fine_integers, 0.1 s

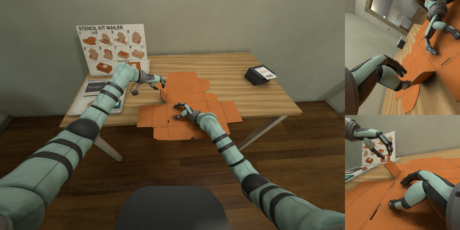R 553 -16 792, 9 84 -53, 99 -5 9, 53, tips 17 8 105, 18 74 106, 8 75 104. L 661 70 878, 30 -23 -93, -22 93 -30, 21, tips 13 -23 105, 18 -56 105, 4 -56 106. Base. Head 0 46. Camera 148 0 1336, 58 0 -82, 0 -100 0
55342,-1650,79245,-16391,-16383,-10006,5337,1673,841,10470,1800,7382,10569,781,7495,10437,66131,6963,87796,-3856,28149,-3936,2053,1272,-2271,10473,1765,-5584,10527,362,-5584,10576,0,0,0,-10,8025

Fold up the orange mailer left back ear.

55266,-1551,78457,-16454,-16396,-9751,5894,1261,332,10457,1783,7458,10563,384,7481,10538,66193,7714,87269,-930,27081,-2829,2063,1281,-2254,10471,1780,-5584,10516,360,-5522,10530,-1,0,0,-9,8023
